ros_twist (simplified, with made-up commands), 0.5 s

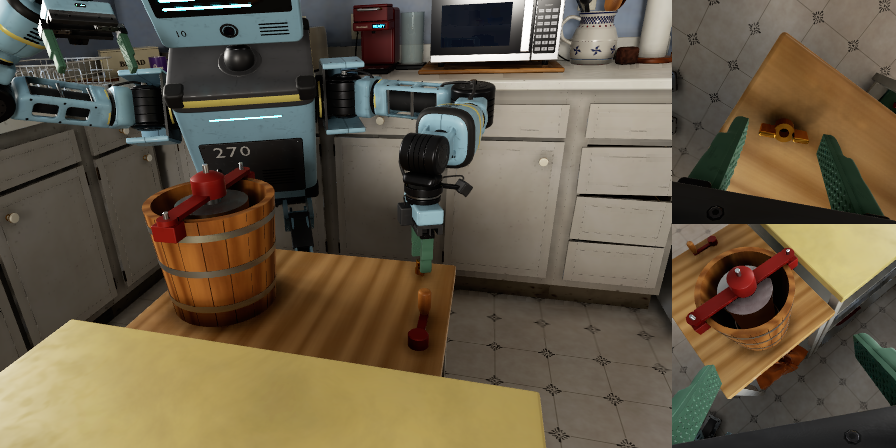R 439 -220 414, 55 33 -77, 63 -77 11, 110. L 549 339 33, 0 -1 -100, 100 -1 0, 58. Base. Camera 1367 116 477, -91 7 -40, 10 99 -5

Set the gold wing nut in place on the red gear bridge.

right_twist: {linear: {x: 0.000, y: 0.000, z: 0.000}, angular: {x: 0.00, y: 0.00, z: 0.00}}
right_gripper: {position: 0.110}
left_twist: {linear: {x: 0.000, y: -0.001, z: -0.028}, angular: {x: 0.00, y: 0.00, z: -0.01}}
left_gripper: {position: 0.058}
cmd_vel: {linear: {x: 0.000, y: 0.000}, angular: {z: 0.000}}
